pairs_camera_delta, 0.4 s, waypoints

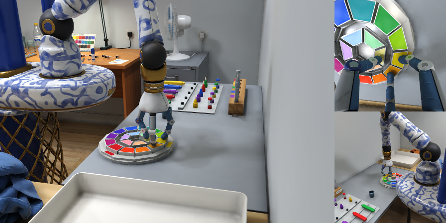R -38 78 1023, 0 94 35, 83 19 -52, 42, tips 0 -29 147, 26 15 147, -25 14 146. Base. Camera 1253, -1 -94 -35

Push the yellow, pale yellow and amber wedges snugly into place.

position x=-1 y=+16 z=+6 rotation rx=+0.6 ry=-0.1 rz=+1.1 grip=+1 thumb thumb_x=+0 thumb_y=-1 thumb_z=+1 index index_x=+1 index_y=+1 index_z=+0 middle middle_x=-2 middle_y=+0 middle_z=+1 | base forward=+0 left=+0 turn_left=+0.0
